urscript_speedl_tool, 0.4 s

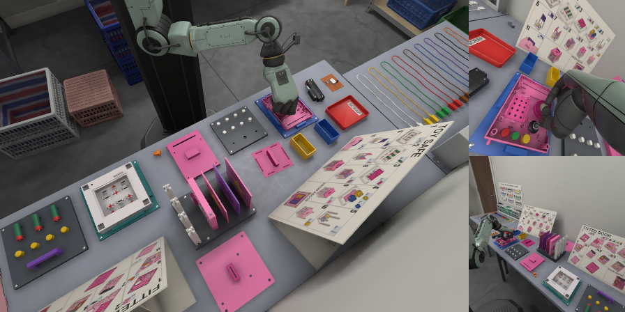R 171 730 549, 0 100 -1, 38 -1 -92, 0, tips 22 43 129, 25 67 131, 8 54 76, -14 52 68. Base. Camera 770, 1 89 45, 100 -1 0

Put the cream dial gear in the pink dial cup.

speedl(in_tool([0.001, 0.000, 0.020, 0.00, 0.00, 0.00]), a=5)
rq_move(255)
set_thumb([0.000, 0.000, 0.000])
set_index([0.000, 0.000, 0.000])
set_middle([0.000, 0.000, 0.000])
set_ring([0.000, 0.000, 0.000])
set_base([0.000, 0.000, 0.000])
